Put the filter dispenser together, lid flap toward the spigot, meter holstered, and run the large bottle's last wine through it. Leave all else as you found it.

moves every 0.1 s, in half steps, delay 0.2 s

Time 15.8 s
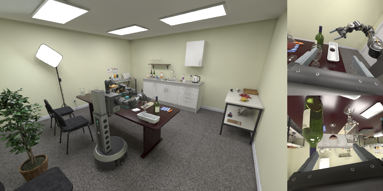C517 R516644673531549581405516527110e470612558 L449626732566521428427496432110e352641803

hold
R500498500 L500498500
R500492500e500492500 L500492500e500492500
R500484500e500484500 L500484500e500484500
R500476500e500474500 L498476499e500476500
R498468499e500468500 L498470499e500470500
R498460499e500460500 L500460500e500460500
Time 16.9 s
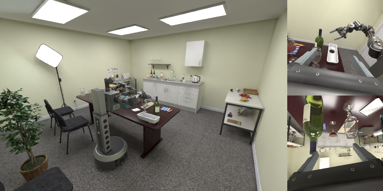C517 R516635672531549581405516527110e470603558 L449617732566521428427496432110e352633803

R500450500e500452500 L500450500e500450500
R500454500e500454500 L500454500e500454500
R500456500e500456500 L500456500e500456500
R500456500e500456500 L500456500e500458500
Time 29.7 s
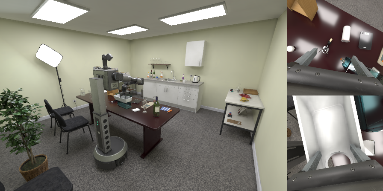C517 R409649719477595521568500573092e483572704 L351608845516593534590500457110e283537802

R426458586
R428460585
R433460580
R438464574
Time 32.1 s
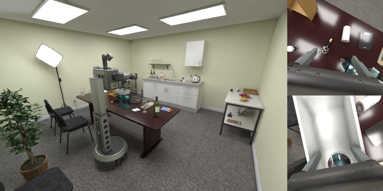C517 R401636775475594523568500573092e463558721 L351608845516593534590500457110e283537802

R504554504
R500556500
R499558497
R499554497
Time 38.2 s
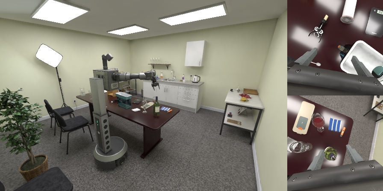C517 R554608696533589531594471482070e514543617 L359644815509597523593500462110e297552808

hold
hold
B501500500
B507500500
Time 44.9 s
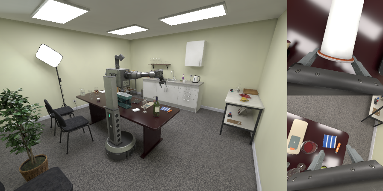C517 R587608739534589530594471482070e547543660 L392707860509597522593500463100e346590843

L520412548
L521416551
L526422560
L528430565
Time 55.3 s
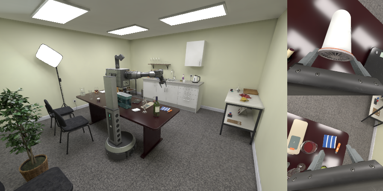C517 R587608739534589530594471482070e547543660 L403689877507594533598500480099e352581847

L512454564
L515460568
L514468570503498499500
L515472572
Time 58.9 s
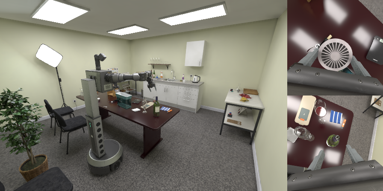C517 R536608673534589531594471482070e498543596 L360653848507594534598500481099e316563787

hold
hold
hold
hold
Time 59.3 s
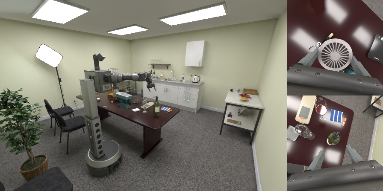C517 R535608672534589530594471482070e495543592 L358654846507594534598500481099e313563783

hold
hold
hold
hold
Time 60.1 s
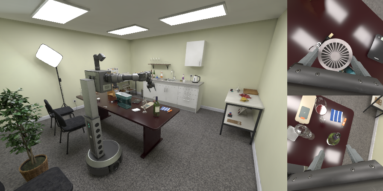C517 R535608672533589530594471482070e495543592 L359650846507594534598500481099e313562784

L514382480500512500500
L521386477500518500500
L528396467501524498500
L537406454501528498500
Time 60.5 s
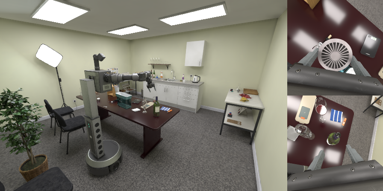C517 R535608671534589530594471482070e495543592 L361627843508594533597500476099e308548785

L550422436500532500500
L559440422500532500500
L568460413500532500500e516468495
L572476411500530500500
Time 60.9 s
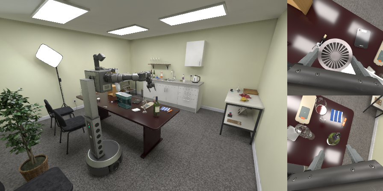C517 R535608671534589530594471482070e495543592 L368611833514594531591500458099e305538785

L574486410500528500500
L570492410500526500500
L571494408501526498500
L569496407501526498500
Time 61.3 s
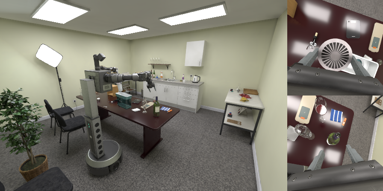C517 R535608671534589530594471482070e495543592 L384607814520594527579500439099e311533783

L571494408500526500500
L571494408500526500500
L571496408500526500500
L569498407500526500500e558492482
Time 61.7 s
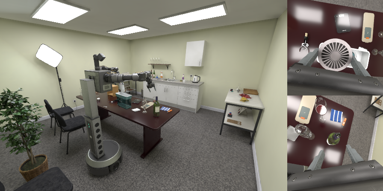C517 R535608671534589530594471482070e495543592 L396607799524594524569500428099e318533782

L566496413500524500500e562494480
L562494417501522498500e558492478
L558496424501518498500e556496477
L552496432501516498500e552496477
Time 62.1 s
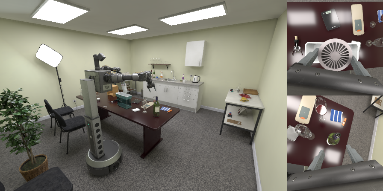C517 R535608671534589530594471482070e495543592 L409607782528594519556501417099e330532779

L534496454500510500500e535498484
Le512500495
hold
hold
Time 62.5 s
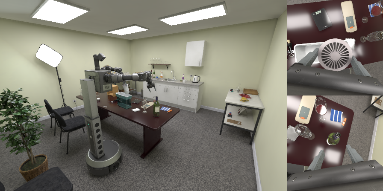C517 R535608671534589530594471482070e495543592 L418607771529594517549501413099e340532775

hold
hold
L499494497501500498500
L500494496
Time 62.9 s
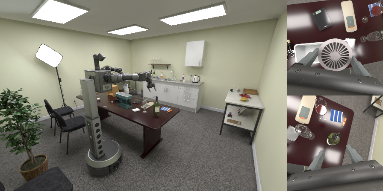C517 R535608671534589530594471482070e495543592 L418607771529594517549500413099e340532775

hold
hold
hold
L496500498495500506500e511486492
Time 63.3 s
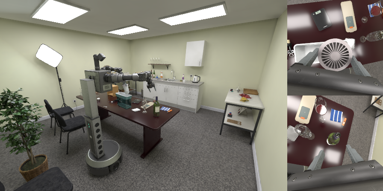C517 R535608671534589530594471482070e495543592 L418607770530594517548500413099e340532775

L496506496490500515500e525472481
L494510495490500520500e536466473
L496514496493500519500e536474473
L495524497494500513500e529496483
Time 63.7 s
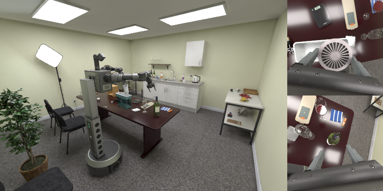C517 R535608671534589530594471482070e495543592 L417609770524596512548499412099e342530773

L496536498496500507500e521518493
L494548499498500504500e513530500
L496550500e511530501
L497532501
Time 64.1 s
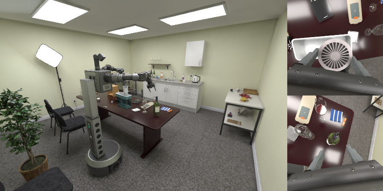C517 R535608671534589530594471482070e495543592 L417616770515598509548500413099e348530770

L500510500
hold
hold
hold
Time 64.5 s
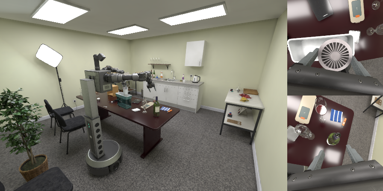C517 R535608671534589530594471482070e495543592 L417621770515599508548500412099e349533770

L498510499
L498524499
L496534498
L498532499
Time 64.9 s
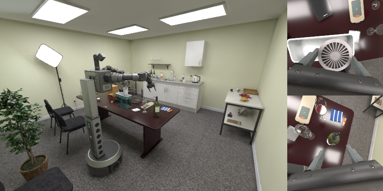C517 R535608671534589530594471482070e495543592 L417622770515599508548500412099e349533770

L498532499
L498536499
L498542499
L496550498
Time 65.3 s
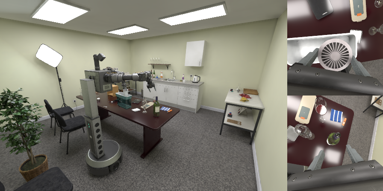C517 R535608671534589530594471482070e495543592 L417631770515599508548500413099e350540771

L498556499
L499558497
L499560497
L499560497
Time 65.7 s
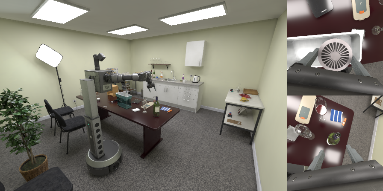C517 R535608671534589530594471482070e495543592 L417642770515599508548500413099e351548770

L498562499
L498560499
L498556499
L498548499
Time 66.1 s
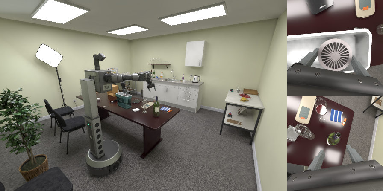C517 R535608671534589530594471482070e495543592 L417653770515599508548500412099e352554769

L498538499
L499528497
L499516497
hold
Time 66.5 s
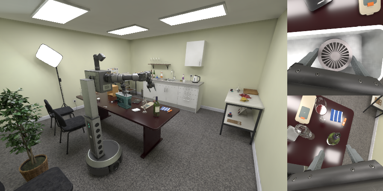C517 R535608671534589530594471482070e495543592 L417664770515599508548500412099e354563767

hold
hold
L498498499500500500511
hold
hold
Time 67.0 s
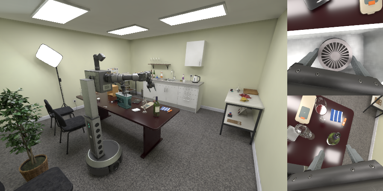C517 R535608671534589530594471482070e495543592 L417665770515599508548500413099e354564767

hold
L497496501
L497474501
L497446501
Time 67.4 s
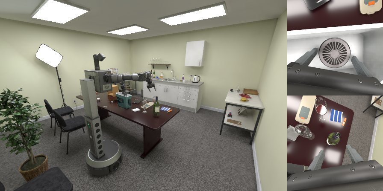C517 R535608671534589530594471482070e495543592 L417664769515599508548500412110e354564767

L496428498
L496426496e492440512
L495426497e493440510
L496430500e491446509
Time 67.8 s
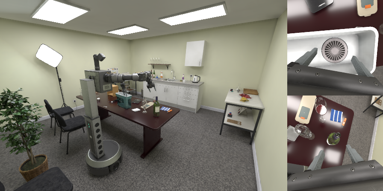C517 R535608671534589530594471482070e495543592 L416654769515598509548500412110e352558769

L496454498e492468507
Le496490503
L498500499
hold
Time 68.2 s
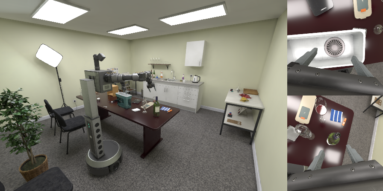C517 R535608671534589530594471482070e495542592 L415643769515598509548500412110e350548771

hold
hold
hold
B500500494
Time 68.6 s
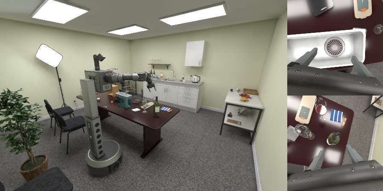C517 R535608671534589530594471482070e495543592 L415643769515599508548500413110e350548771

B500500485
B501500472
R501500494 L504498497 B501500461
L504498496 B502500449
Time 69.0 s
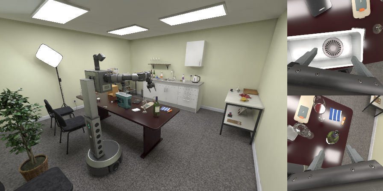C517 R536608664535589529593471479070e494543587 L420644767515599508545500411110e355548770

B502500441
R502500496 L502500496500502500500 B502500433
B502500426
R497498496 B503500422
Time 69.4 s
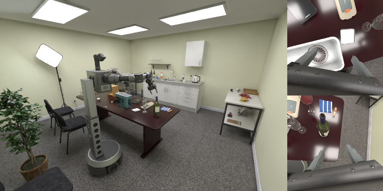C517 R538608632539589523588471464070e484543562 L441643752516599505530500405110e377548766

B503500418
B503500416
L499498497 B502500416
B502500417
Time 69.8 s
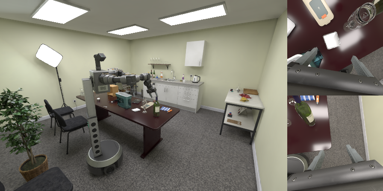C517 R533608588543589514578471445070e464543532 L465644727517599501507500400110e407549755

L498498499 B502500422
B503500427
B503500432
R501500503 B502500441
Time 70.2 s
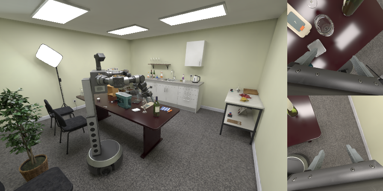C517 R519608551545589505565471430070e444543513 L481643700517599498487500401110e427548742

L500500504 B501500450
R501500503 B501500461
R500498504 B501500472
L498500504 B501500483
